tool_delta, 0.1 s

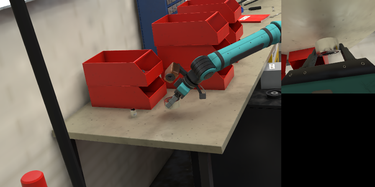R 37 682 1619, -67 70 26, -37 -1 -93, 70. Camera 751, -5 36 93, 99 15 0

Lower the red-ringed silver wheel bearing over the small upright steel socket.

R446516498504499503490
